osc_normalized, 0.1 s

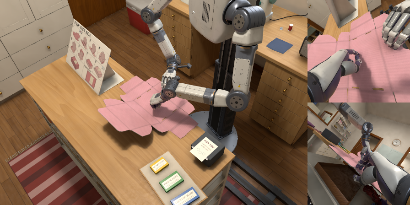R 265 -71 840, 49 57 -65, 42 50 76, 24, tips 15 27 125, 21 66 125, 4 67 126, -13 67 122, -28 69 109. L 383 22 860, -7 10 -99, -57 81 12, 0, tips 32 -78 95, 29 -108 122, 5 -40 64, -10 -38 59, -22 -37 55. Base. Camera 815 915 2092, -26 -59 -77, -88 48 -7

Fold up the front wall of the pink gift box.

[0.005, -0.004, 0.000, 0.000, 0.000, 0.000, 0.49, 0.000, 0.000, 0.000, 0.000, 0.000, 0.000, 0.000, 0.000, 0.000, 0.000, 0.000, 0.000, 0.000, 0.000, 0.000, 0.000, 0.000, 0.000, 0.000, 0.000, 0.000, 1.00, 0.000, 0.000, 0.000, 0.000, 0.000, 0.000, 0.000, 0.000, 0.000, 0.000, 0.000, 0.000, 0.000, 0.000, 0.000, 0.000, 0.000, 0.000]
